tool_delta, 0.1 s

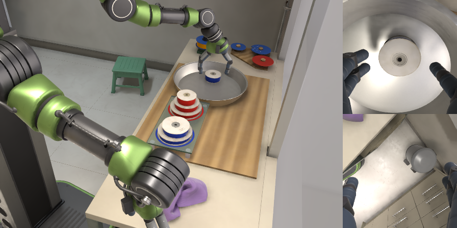R -26 644 406, 8 100 -5, 59 -9 -80, 126, tips 0 -75 146, 12 74 147, -12 74 147. L 206 720 1228, -1 100 0, 100 1 -9, 92, tips 0 55 145, 12 -54 147, -12 -54 147. Base. Camera 779, 2 62 79, 100 -4 0

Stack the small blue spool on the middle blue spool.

R500500500 L500500522500500500501t500500500i500501499m500500500 B500500500
